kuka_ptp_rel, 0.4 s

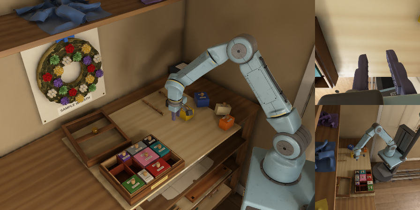R joints 22 37 19 103 -31 50 7, 566 -80 121, 0 -1 -100, -24 -97 1, 28. Torso joints 530. Camera 243 956 1015, 29 -74 -60, -93 -37 0

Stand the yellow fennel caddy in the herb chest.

PTP_REL {A1 11.23, A2 2.54, A3 0.63, A4 -3.84, A5 -1.37, A6 1.80, A7 -12.00}
